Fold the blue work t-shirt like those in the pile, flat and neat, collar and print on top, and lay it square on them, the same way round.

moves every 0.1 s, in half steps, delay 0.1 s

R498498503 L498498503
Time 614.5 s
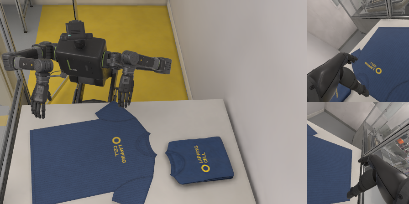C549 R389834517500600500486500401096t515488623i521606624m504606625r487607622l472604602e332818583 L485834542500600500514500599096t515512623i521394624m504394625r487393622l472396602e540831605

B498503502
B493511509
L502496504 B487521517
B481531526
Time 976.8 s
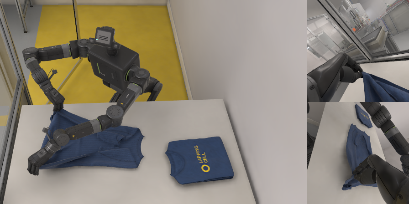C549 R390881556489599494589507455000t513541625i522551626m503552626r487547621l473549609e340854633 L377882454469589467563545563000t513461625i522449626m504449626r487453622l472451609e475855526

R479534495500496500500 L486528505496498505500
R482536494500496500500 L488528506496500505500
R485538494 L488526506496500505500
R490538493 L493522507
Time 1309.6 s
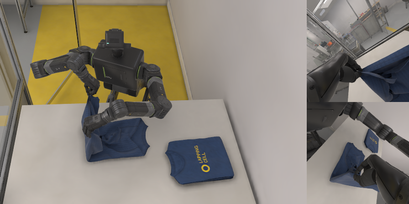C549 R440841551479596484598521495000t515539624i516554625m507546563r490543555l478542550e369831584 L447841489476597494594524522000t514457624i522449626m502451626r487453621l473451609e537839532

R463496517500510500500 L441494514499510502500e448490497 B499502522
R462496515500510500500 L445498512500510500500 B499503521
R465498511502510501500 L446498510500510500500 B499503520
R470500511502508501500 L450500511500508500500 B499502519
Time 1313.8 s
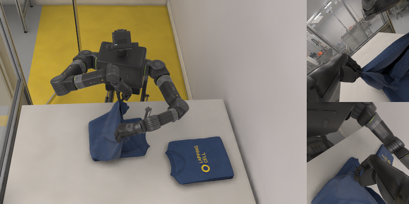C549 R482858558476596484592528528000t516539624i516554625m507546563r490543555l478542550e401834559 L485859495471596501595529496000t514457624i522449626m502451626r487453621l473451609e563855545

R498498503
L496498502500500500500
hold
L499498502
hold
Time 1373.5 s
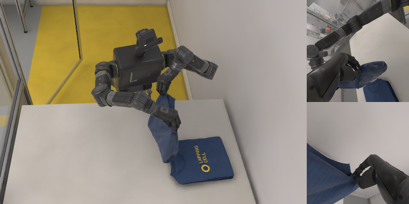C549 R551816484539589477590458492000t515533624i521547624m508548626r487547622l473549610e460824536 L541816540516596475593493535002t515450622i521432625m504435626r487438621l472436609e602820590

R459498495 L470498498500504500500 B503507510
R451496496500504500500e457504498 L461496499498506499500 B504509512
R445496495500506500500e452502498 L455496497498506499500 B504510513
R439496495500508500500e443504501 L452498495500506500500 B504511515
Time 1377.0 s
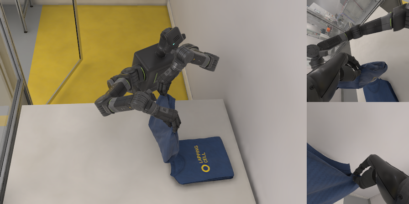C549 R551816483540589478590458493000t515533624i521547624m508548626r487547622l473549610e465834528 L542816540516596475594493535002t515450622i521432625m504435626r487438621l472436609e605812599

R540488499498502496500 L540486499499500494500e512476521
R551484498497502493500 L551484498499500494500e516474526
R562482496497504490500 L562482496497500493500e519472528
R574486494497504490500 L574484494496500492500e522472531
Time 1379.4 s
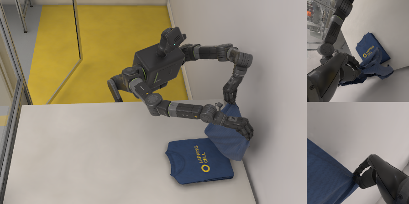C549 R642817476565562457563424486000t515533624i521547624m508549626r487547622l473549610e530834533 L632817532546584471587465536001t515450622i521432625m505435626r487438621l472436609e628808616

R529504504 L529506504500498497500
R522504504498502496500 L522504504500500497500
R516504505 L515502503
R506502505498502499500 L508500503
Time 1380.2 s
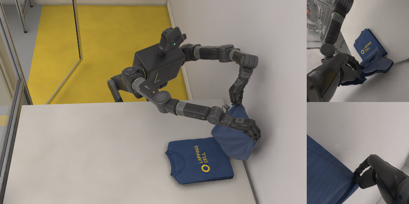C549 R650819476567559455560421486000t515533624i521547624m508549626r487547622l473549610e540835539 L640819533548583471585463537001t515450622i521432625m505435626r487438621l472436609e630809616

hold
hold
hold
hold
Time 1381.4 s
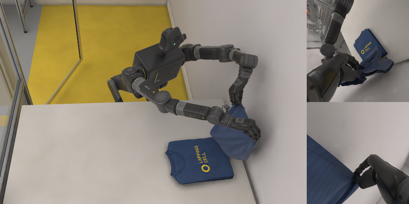C549 R650819476567559455560421486000t515533624i521547624m508549626r487547622l473549610e540835539 L640818533548583471585463537001t515450622i521432625m505435626r487438621l472436609e630809616

hold
hold
hold
hold
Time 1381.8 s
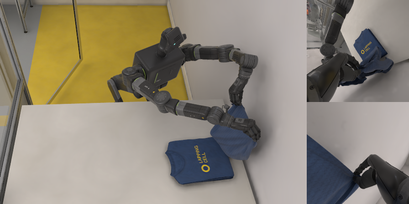C549 R650819476567559455560421486000t515533624i521547624m508549626r487547622l473549610e540835539 L640818533548583471585463537001t515450622i521432625m505435626r487438621l472436609e630809616

hold
hold
hold
hold
hold
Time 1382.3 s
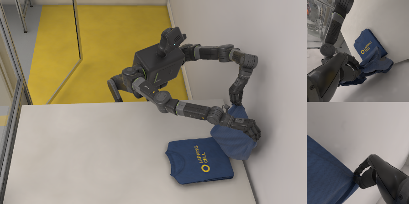C549 R650819476567559455560421486000t515533624i521547624m508549626r487547622l473549610e540835539 L640819533548583471585463537001t515450622i521432625m505435626r487438621l472436609e630809616

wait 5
R491496506 L492496504
R484494508500498500500 L486492505499500502500
R477488511500496503500 L477488508499500504500
R472484512502496504500 L469486509498498506500
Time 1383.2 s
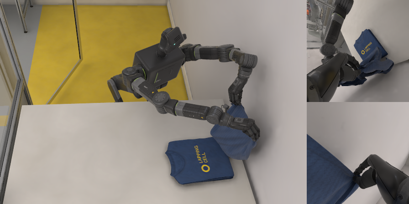C549 R649818477567559455561422487000t515533624i521547624m508549626r487547622l473549610e538835538 L638818533547583471586464537001t515450622i521432625m505435626r487438621l472436609e630809616

R467482515501494506500 L459482512500498507500
R461480516501494506500 L456480513499498509500
R458478517501494506500 L452478512497498510500e496488505
R458478517503494507500e462484485 L452478512497498510500e497488508
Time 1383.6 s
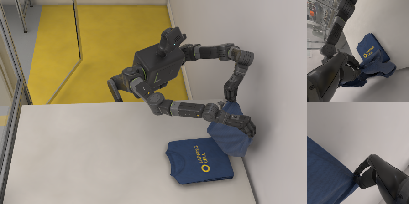C549 R643815479566562458564424488000t515533624i521547624m508549626r487547622l473549610e531833534 L631815535543585471587469538001t515450622i521432625m505435626r487438621l472436609e630808618

R458478517503492507500 L452478515497498510500
R460476518503492507500 L452478515497498510500
R461478516503492507500 L453480513499498512500
R464480516501494506500 L457482511500500510500
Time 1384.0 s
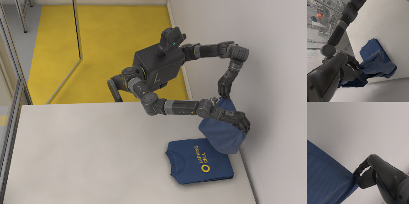C549 R635811482565566462568427490000t515533624i521547624m508549626r487547622l473549610e523831531 L621811537537588470589476540001t515450622i521432625m505435626r487438621l472436609e630805620

R469484512501494506500 L463484510499500509500
R475486511501496506500 L469484509498500506500
R480486510500496503500 L479488509498498506500
R486488509500498503500 L484492508
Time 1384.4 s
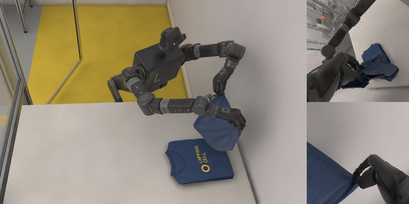C549 R629809484564568465571430492000t515533624i521547624m508549626r487547622l473549610e519829529 L614808538533590470590481540001t515449622i521432625m505435626r487438621l472436609e630805621

L491494506
hold
hold
hold
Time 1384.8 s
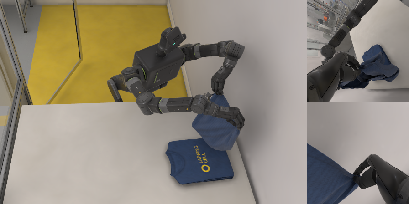C549 R628808485563569465572431493000t515533624i521547624m508549626r487547622l473549610e517828529 L612808539532590470590482541001t515449622i521432625m505435626r487438621l472436609e630804621

R498498503
hold
L500498503
hold
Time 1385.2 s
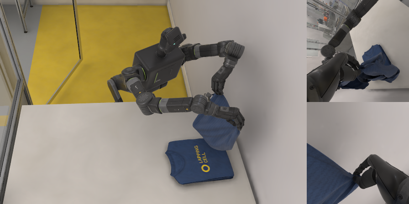C549 R628808485563569465572431493000t515533624i521547624m508549626r487547622l473549610e517828529 L612808539532590470590482541001t515449622i521432625m505435626r487438621l472436609e630804621

hold
hold
B499498498
B495491490
B489480477
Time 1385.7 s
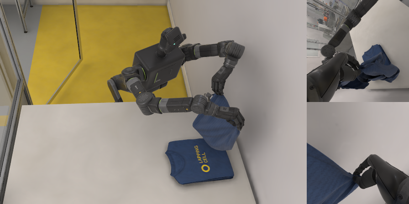C549 R628808484563569465572431492000t515533624i521547624m508549626r487547622l473549610e517829529 L613808539532590470590482540001t515449622i521432625m505435626r487438621l472436609e630804621

B483468463
B477459452
B472452444
B470448440
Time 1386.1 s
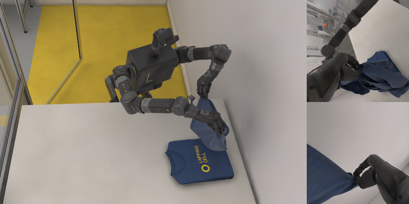C549 R596808474559569459571431485000t515533624i521547624m508549626r487547622l473549610e489828529 L587808530528590466593482531001t515449622i521432625m505435626r487438621l472436609e612804609

L503496507 B470448439
B471450442
B473454446
Lt504476486 B478461454
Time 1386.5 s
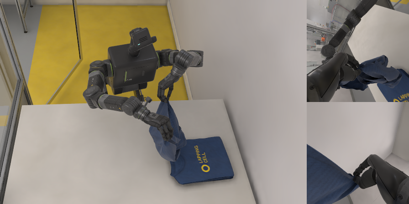C549 R536808463551569449566430473000t515533624i521547624m508549626r487547622l473549610e443828538 L537807520522590462597482513001t515449622i521431625m505435626r487438621l472436609e578804594

B484471466
B490482479
hold
hold
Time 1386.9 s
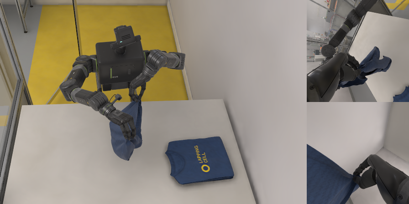C549 R500808463546569444563430466000t515533624i521547624m508549626r487547622l473549610e417828546 L507807519518590460598481503001t516449622i521431625m505435626r487438621l472436609e556804588

hold
hold
hold
hold
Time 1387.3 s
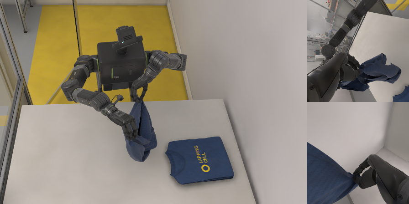C549 R502808462545569444563431465000t515533624i521547624m508549626r487547622l473549610e417829546 L510808518517590460598482503001t516449622i521431625m505435626r487438621l472436609e556804587

hold
hold
hold
hold
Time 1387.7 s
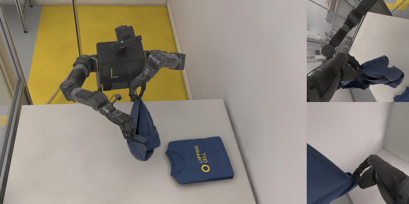C549 R501808463545569444563431465000t515533624i521547624m508549626r487547622l473549610e416829547 L508808519517590460598482503001t516449622i521431625m505435626r487438621l472436609e556804587

hold
hold
hold
hold
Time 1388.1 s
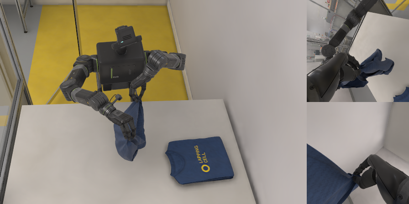C549 R501808463545569444563431465000t515533624i521547624m508549626r487547622l473549610e416829547 L508808519517590460598482503001t516449622i521431625m505435626r487438621l472436609e556804587

hold
L500498503
hold
hold
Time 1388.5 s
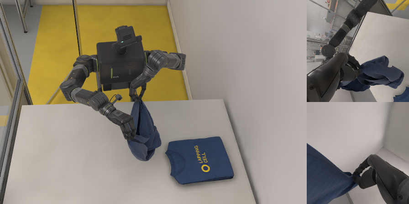C549 R501808463545569444563431465000t515533624i521547624m508549626r487547622l473549610e416829547 L508808519517590460598482503001t516449622i521431625m505435626r487438621l472436609e556804587

hold
hold
hold
hold
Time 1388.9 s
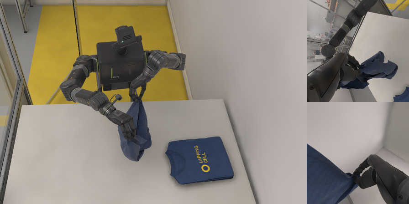C549 R501808463545569444563431465000t515533624i521547624m508549626r487547622l473549610e416829547 L508808519517590460598482503001t516449622i521431625m505435626r487438621l472436609e556804587

hold
hold
hold
hold
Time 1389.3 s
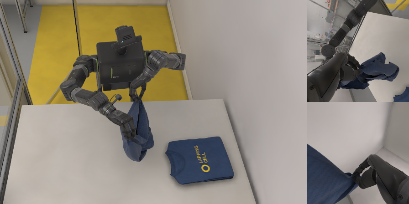C549 R501808463545569444563431465000t515533624i521547624m508549626r487547622l473549610e416829547 L508808519517590460598482503001t516449622i521431625m505435626r487438621l472436609e556804587

hold
hold
hold
hold
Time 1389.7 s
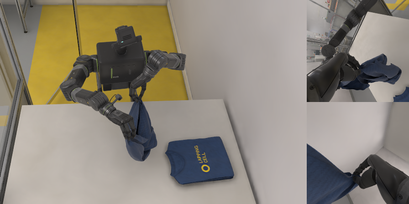C549 R501808463545569444563431465000t515533624i521547624m508549626r487547622l473549610e416829547 L508808519517590460598482503001t516449622i521431625m505435626r487438621l472436609e556804587

hold
hold
hold
hold
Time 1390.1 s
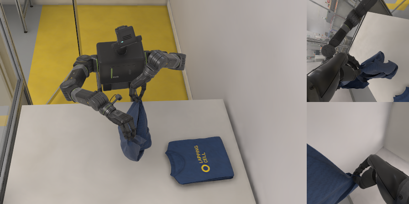C549 R501808463545569444563431465000t515533624i521547624m508549626r487547622l473549610e416829547 L508808519517590460598482503001t516449622i521431625m505435626r487438621l472436609e556804587

hold
hold
hold
hold
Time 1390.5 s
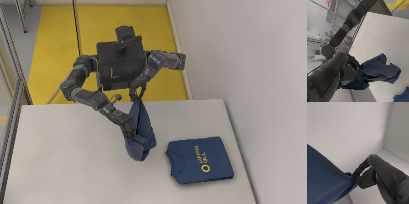C549 R501808463545569444563431465000t515533624i521547624m508549626r487547622l473549610e416829547 L508808519517590460598482503001t516449622i521431625m505435626r487438621l472436609e556804587

hold
hold
hold
hold
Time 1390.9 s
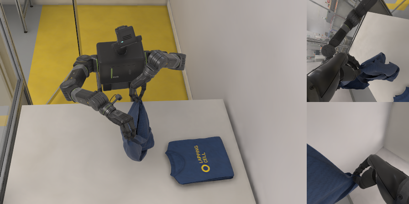C549 R501808463545569444563431465000t515533624i521547624m508549626r487547622l473549610e416829547 L508808519517590460598482503001t516449622i521431625m505435626r487438621l472436609e556804587

hold
R502498504 L502498504
R510498510502498501500 L506498512502498501500
R519498518502494504500 L513500519502496501500
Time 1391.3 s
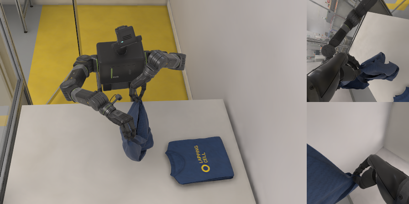C549 R501808463545569444563431465000t515533624i521547624m508549626r487547622l473549610e416829547 L508808519517590460598482503001t516449622i521431625m505435626r487438621l472436609e556804587

R530498527502490504500 L521502532502494504500
R540500534503488507500 L527504542504492505500
R547504541506486509500 L531506552505490506500
R549506548507482510500 L532512558508488506500
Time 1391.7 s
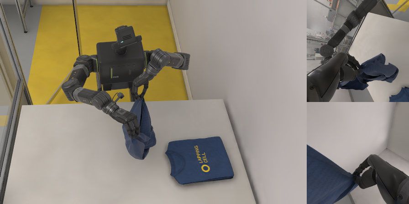C549 R506808467546571448567433468000t515533624i521547624m508549626r487547622l473549610e420828547 L512809524517591462599484506001t515449622i521431625m505435626r487438621l472436609e563805590

R551514556506478512500 L529518566509484509500
R548520560508474513500 L524524569510482510500e565514540
R537526561509474514500 L517528569510484510500
R527528562509474514500 L510532564511484508500
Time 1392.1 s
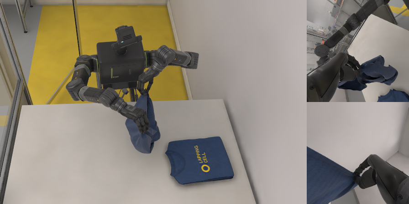C549 R517812477547578458576440475000t515533624i521547624m508549626r487547622l473549610e425828547 L518813536516594468598489516001t515449622i521431625m505435626r487438621l472436609e577809597

R513534564508480516500e494504498 L496540564513488507500
R502540566510484517500e478504499 L481548563513490507500
R486552567510488517500 L467556560512492504500
R479560564510488517500 L456560550512492504500
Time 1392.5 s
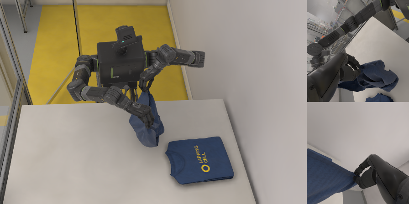C549 R520819490543585470585451483000t515533624i521547624m508549626r487547622l473549610e424828546 L518821549513596477597492524001t515449622i521431625m505435626r487438621l472436609e586812603

R472566546510488517500 L451562534512494504500
R468564527509490514500 L452560519509496504500e497510488
R462562512507492510500 L451560509506498502500e493510483
R455562507506494509500 L448558507504500501500e488510476
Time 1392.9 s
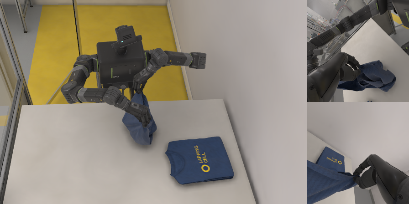C549 R516832500536591478591461487000t515533624i521547624m508549626r487547622l473549610e417833545 L509834557512598485596492527001t515449622i521431625m505435626r487438621l472436609e588815603

R450562504 L443560503504502501500e482510470
R447562501504496505500 L442560502503502502500e478508469
R443562501504496505500 L441562499503500502500e475508467
R440562501504496505500 L440560498504500501500e470508463
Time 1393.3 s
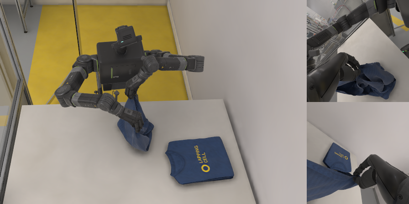C549 R506845500532593482593466489000t515533624i521547624m508549626r487547622l473549610e407841545 L499846557512599488596492527001t515449622i521431625m505435626r487438621l472436609e585817598

R437560499501496506500 L440560498e464506461
R435562497503496507500 L437562499503502500500e461510459
R435560497504496505500 L437560499502502501500e459510461
R435560497504496505500 L438560497503502502500e455512460
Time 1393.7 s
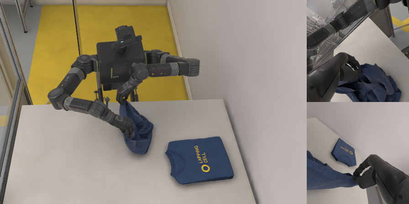C549 R494858500529594484595469491000t515533624i521547624m508549626r487547622l473549610e397848546 L486859557512599491596491526001t515449622i521431625m505435626r487438621l472436609e577818590

R435558497504496505500 L440556498503502502500
R437558499503496507500 L440556498504500501500
R437558499503496507500e463526517 L440556498
R438556497502494504500e464524519 L438556497502500501500
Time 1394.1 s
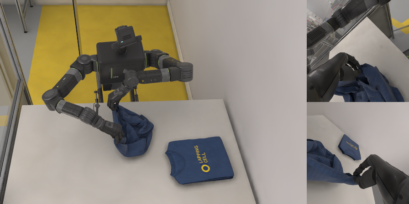C549 R480871499526596487596473493000t515533624i521547624m508549626r487547622l473549610e387856550 L474871556511599493596491525001t515449622i521431625m505435626r487438621l472436609e568820582

R438556497502494504500e465524521 L438556497
R438556497502496504500 L439554495502500501500
R438554497502496504500 L439554495
R437554494502496504500 L436552496503500500500
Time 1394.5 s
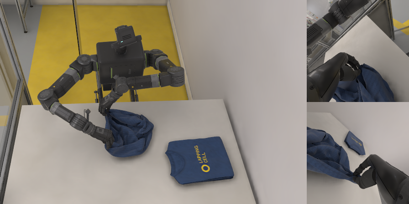C549 R468882498524596489597475496000t515533624i521547624m508549626r487547622l473549610e380860554 L461883555511599495596491525001t515449622i521431625m505435626r487438621l472436609e556823575

R436550493502494504500 L436550496
R435548495502494504500 L435548495
R434546496502496504500 L435548495500500500500e430544477
R435544495502496504500 L435544495e436564476
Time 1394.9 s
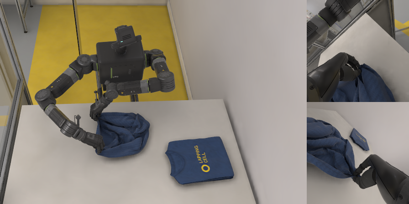C549 R454893497522597491597478499000t515533624i521547624m508549626r487547622l473549610e374865558 L448893553512599497596489524001t515449622i521431625m505435626r487438621l472436609e542829570

R437538494502496504500e482506514 L437538494502500501500e444578479
R442532495502496504500 L442532495e447582484
R448526497502498504500 L448526497e450572491
R455524497502498504500 L454522499e454560496
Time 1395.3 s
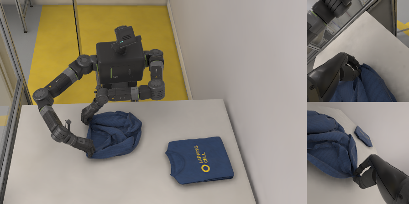C549 R441902495520598493598480501000t515533624i521547624m508549626r487547622l473549610e370867562 L435902552512599498596489524001t515449622i521431625m505435626r487438621l472436609e531843566

R462518497 L462516497502500501500
R468512497500500503500 L470512498
R476508500500500503500 L476510500
R483506500500498503500 L482508502499500502500
